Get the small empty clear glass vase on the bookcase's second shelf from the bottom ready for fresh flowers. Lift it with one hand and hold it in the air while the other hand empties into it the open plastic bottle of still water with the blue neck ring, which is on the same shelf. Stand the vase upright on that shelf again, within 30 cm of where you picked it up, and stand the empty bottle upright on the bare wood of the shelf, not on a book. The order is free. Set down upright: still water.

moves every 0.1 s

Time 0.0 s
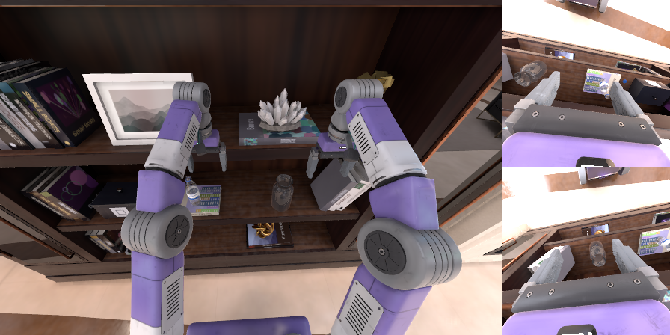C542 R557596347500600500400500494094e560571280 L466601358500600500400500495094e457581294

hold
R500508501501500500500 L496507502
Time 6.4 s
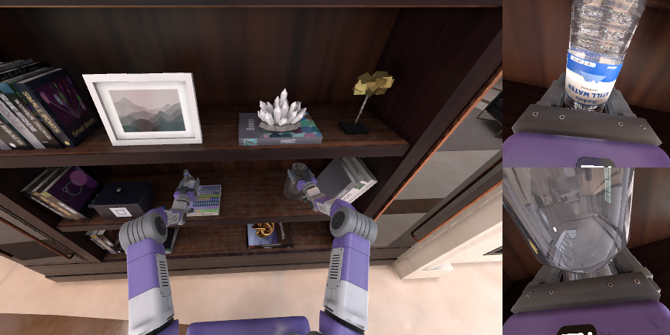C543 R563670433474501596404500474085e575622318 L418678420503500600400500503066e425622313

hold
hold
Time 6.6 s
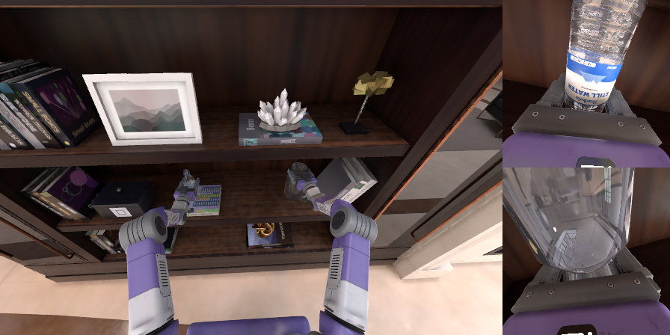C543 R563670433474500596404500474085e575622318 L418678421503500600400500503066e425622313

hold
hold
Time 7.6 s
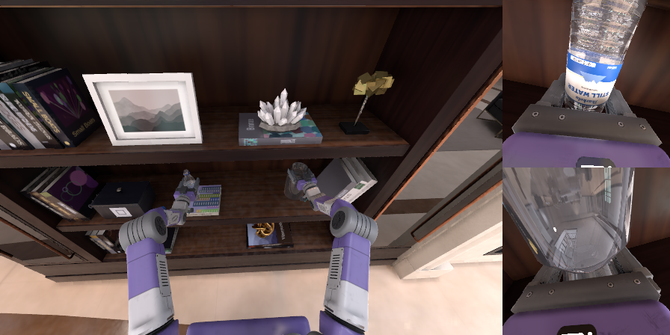C543 R563669433474500596404500474085e575621318 L418678420503500600400500503066e425622313

R489498496501498500500 L521492503500504504500
R484498494501497500500 L533489506501506506500
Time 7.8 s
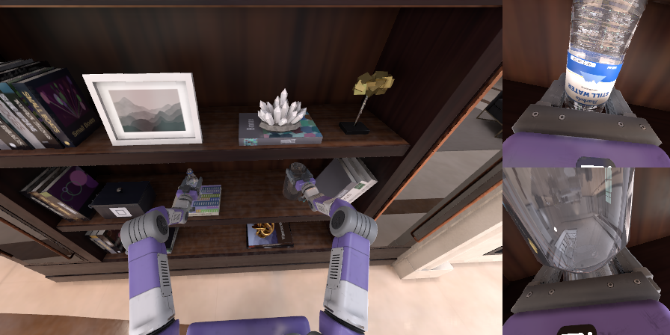C543 R560669433472500596404500472085e575621318 L422677421506500600400497506066e427621313

R482499493500496500500 L541487508501507509500
R477498492500495500500 L548486509501508511500
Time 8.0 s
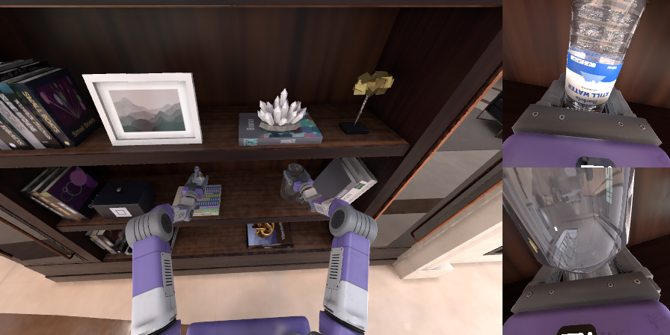C543 R555669431469500595405500469085e574620318 L433674424512500599401489512066e430619314

R475497491501495500500 L552485510502509511500
R473498490501495500500 L554486510503510512500
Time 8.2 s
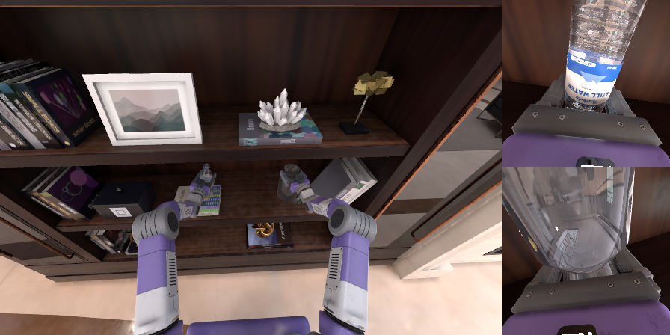C543 R550669429465500594406500465085e573619318 L445671426519500598404480519066e434618315

R472498490500494500500 L555487510503510513500
R472498490500494500500 L555489509503510513500
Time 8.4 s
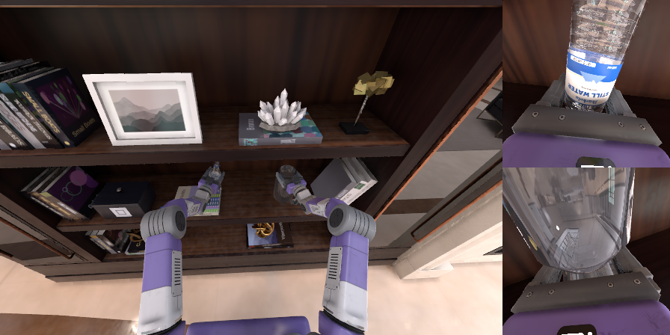C543 R544669427461500592408500461085e572618318 L457668428526500597408471525066e440617316

R473498490500494500500 L554488509504510514500
R472498490500494500500 L554489508505510514500
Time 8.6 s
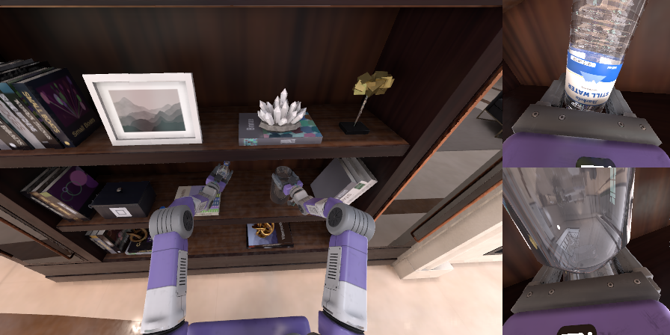C543 R538669425457500590410500457085e571617318 L468666431533500594413460531066e445617318

R473497490501495500500 L554490508506510514500
R475498491501495500500 L552491507507509515500
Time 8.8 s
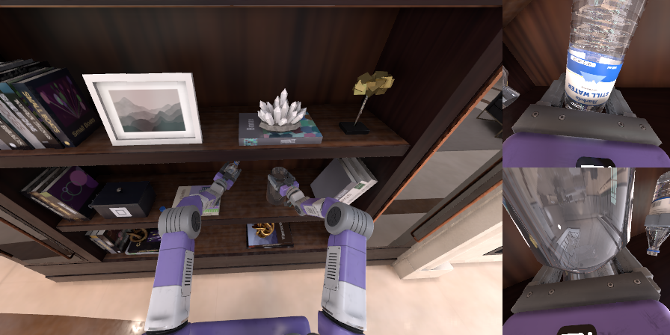C543 R533669423454500589411500454085e570616319 L480664433540500592421450535066e450619319

R477499492501495500500 L550492506507509515500
R481498493500496500500 L547493505507508515500
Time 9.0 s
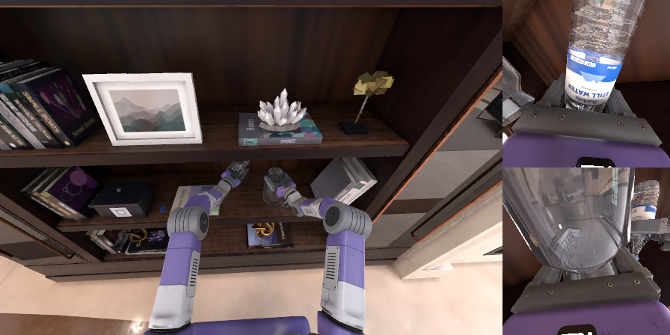C543 R529669421452499588412500452085e569616319 L488663434545500589427442536066e455621320

R484498493500497500500 L542494504508507515500
R488498495 L537495501509505516500
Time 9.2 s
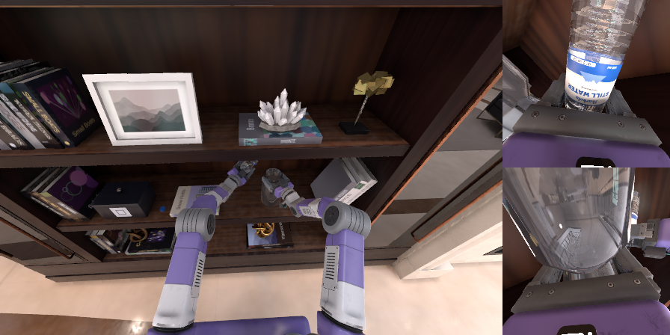C543 R525669420449500586414500449085e568615319 L499662435550500586438430536066e460623320

R491498496500498500500 L531497499510504516500
R495498498 L520497498510503516500
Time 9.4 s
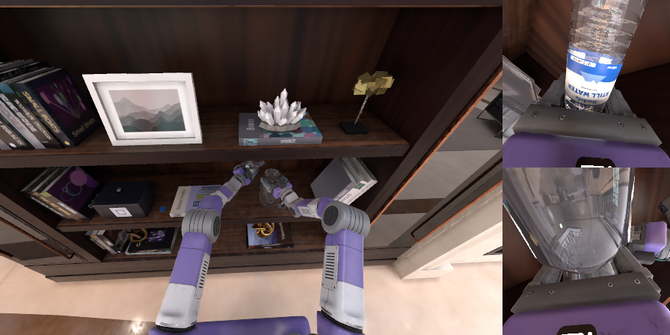C543 R523669419448500586414500448085e567615319 L505662435553500585448421532066e464624320

L509496498510501516500
L502493498510500516500
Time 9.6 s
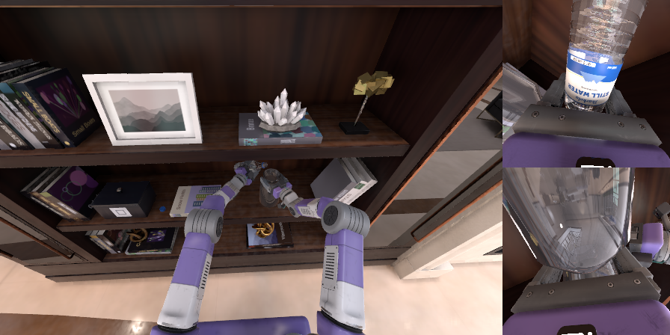C543 R523669419448500586414500448085e567615319 L507661435553500585458413526066e466624320

L500492499510500516500
L499491500510500515500
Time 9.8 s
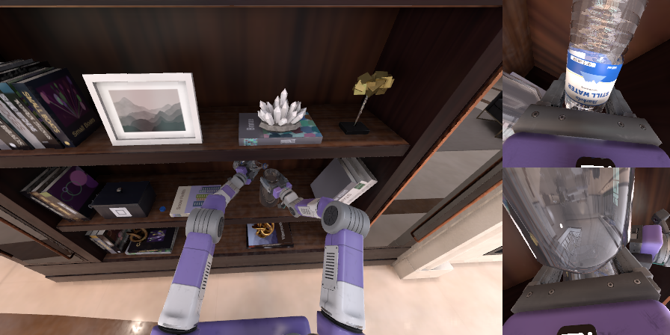C543 R523669419448500586414500448085e567615319 L507659435553500585469407520066e467623320

L499491500510500515500
L499491500508500513500
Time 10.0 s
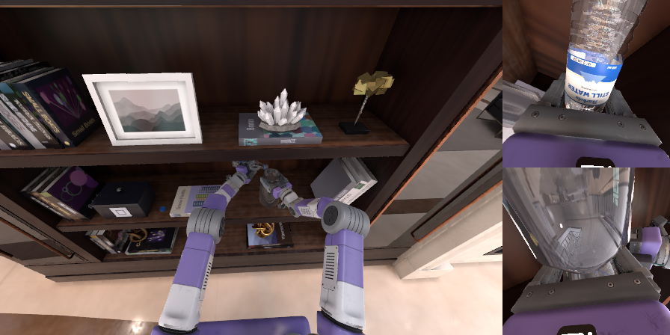C543 R523669419448500586414500448085e567615319 L506658435553500585476404515066e468622319

L500492499506500510500
L500495499504500505500
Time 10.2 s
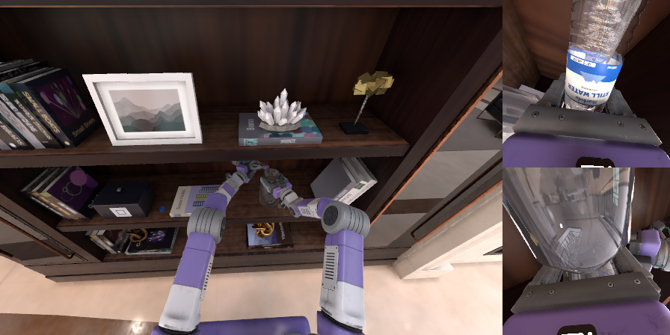C543 R523669419448500586414500448085e567615319 L506657435553500585484402511066e469621319

hold
hold
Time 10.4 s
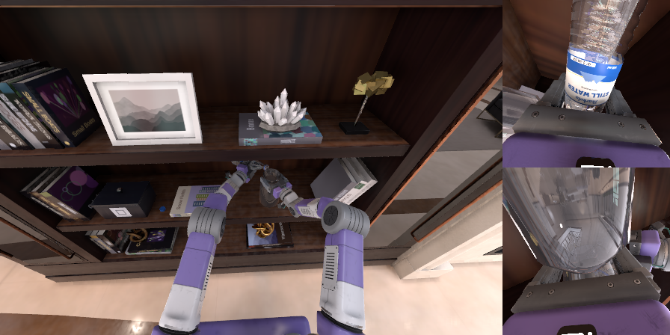C543 R523669419448500586414500448085e567615319 L506656435553500585485402509066e469621319

hold
hold
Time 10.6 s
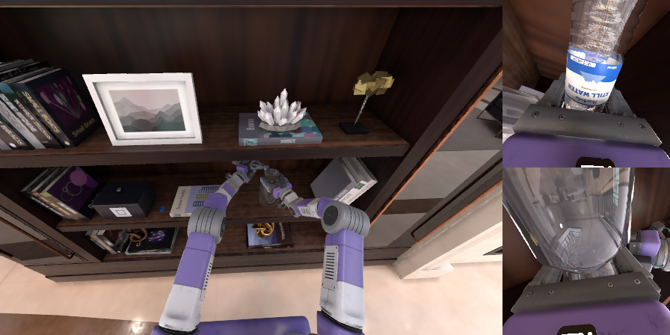C543 R523669419448500586414500448085e567615319 L506656435553500585485402509066e469621319

L500499499500500501500
hold
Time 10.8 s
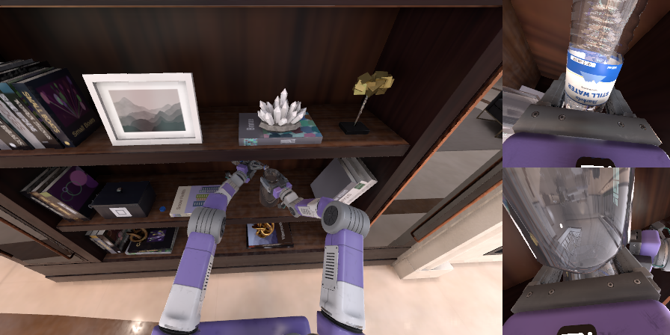C543 R523669419448500586414500448085e567615319 L506656435553500585485402510066e469621319

L500497499502500502500
L500497499503500504500
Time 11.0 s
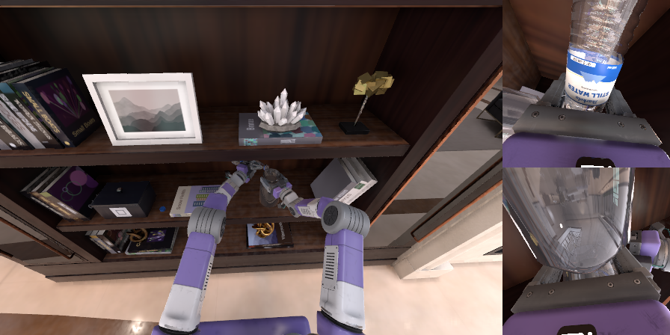C543 R523669419448500586414500448085e567615319 L506656435553500585487401508066e469621319

L500497499503500504500
L500496500502500504500
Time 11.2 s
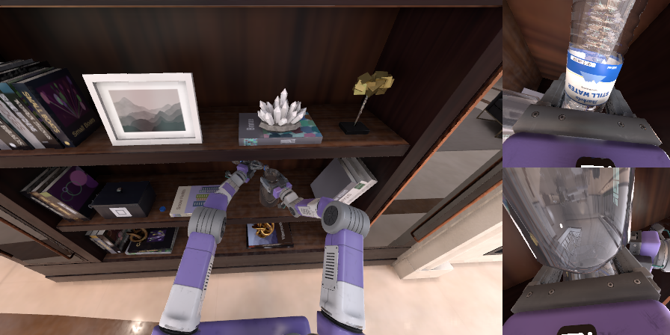C543 R523669419448500586414500448085e567615319 L506656435553500585489401506066e469621319

L500496500502500504500
L500496499503500504500
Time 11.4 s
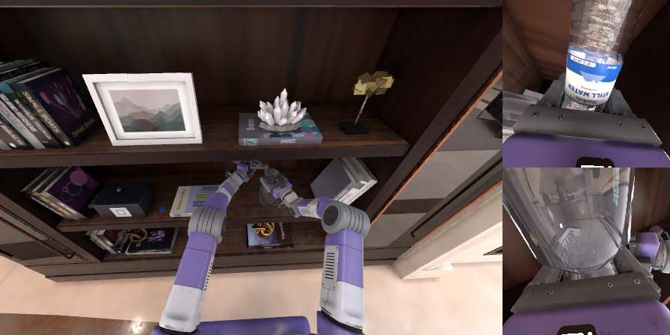C543 R523669419448500586414500448085e567615319 L506655435553500585492400505066e470620319

L500497498503500504500
L501496499502500504500
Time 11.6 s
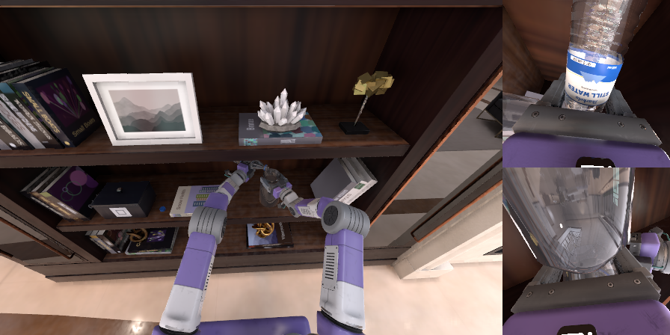C543 R523669419448500586414500448085e567615319 L506655435553500585495400503066e470620319

L501496499502500504500
L500497499503500504500
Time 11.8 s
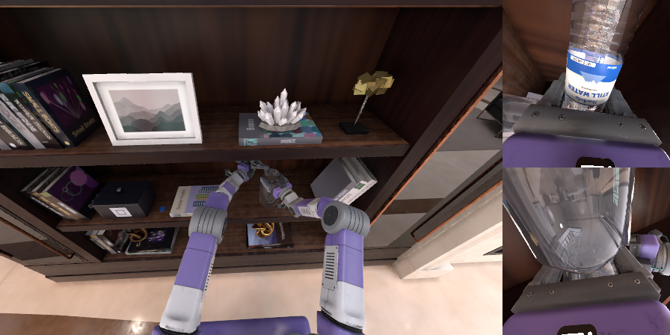C543 R523669419448500586414500448085e567615319 L507654435553500585498400502066e470619318

L500497499503500503500
L500497499502500503500
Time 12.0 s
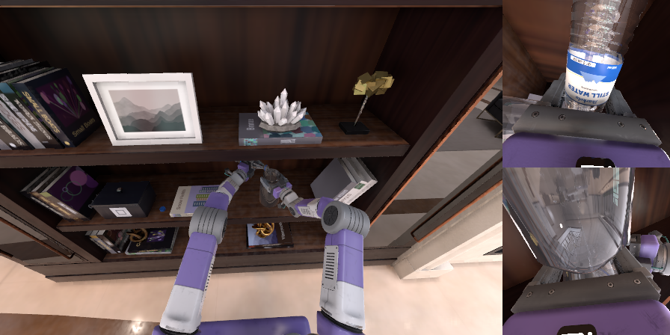C543 R523669419448500586414500448085e567615319 L507654435553500585500400500066e471619318

L500497499502500504500
L501497499502500504500
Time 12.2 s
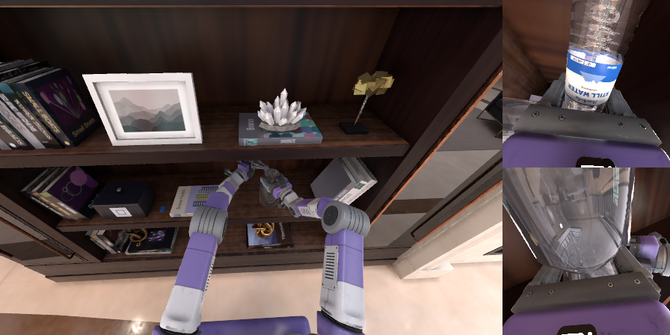C543 R523669419448500586414500448085e567615319 L507653435553500585503400499066e471619318

L501497499503500504500
L501496499503500504500
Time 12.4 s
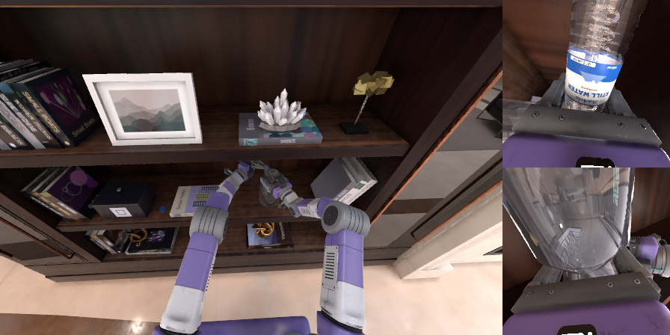C543 R523669419448500586414500448085e567615319 L507653435553500585506400496066e471619318

L500497499502500504500
L500497499502500503500
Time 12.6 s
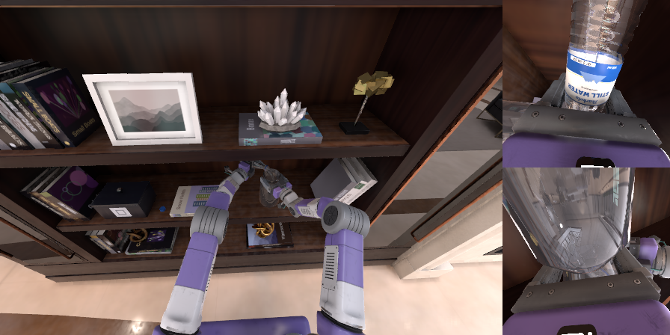C543 R523669419448500586414500448085e567615319 L507652435553500585509400495066e472618318

L500497498502500503500
L501497498503500504500
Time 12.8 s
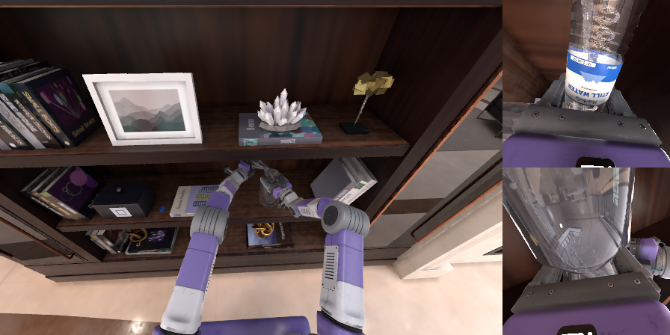C543 R523669419448500586414500448085e567615319 L507652434553500585510401494066e472618318

L501496499503500504500
L501497499502500503500
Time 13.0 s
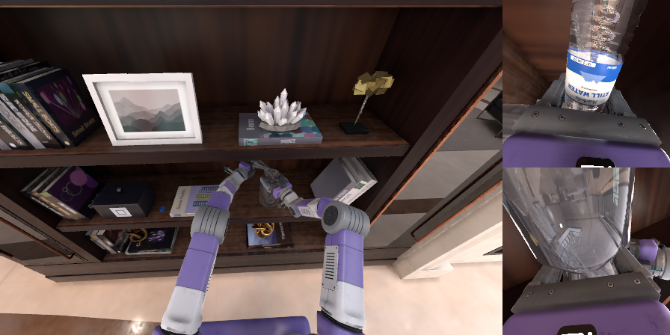C543 R523669419448500586414500448085e567615319 L507651434553500585513401492066e472618317

L501497499502500503500
L501497498502500504500
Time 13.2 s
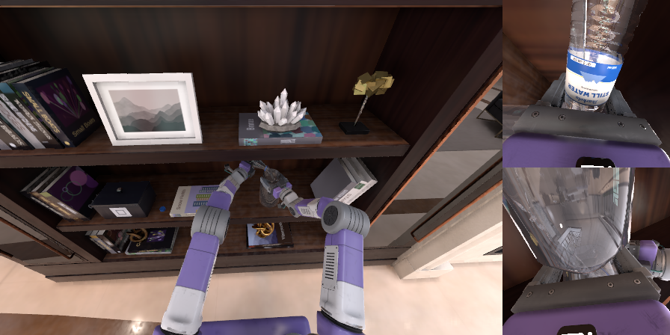C543 R523669419448500586414500448085e567615319 L508651434553500585516402490066e473618317

L501497498503500504500
L501496498503500503500
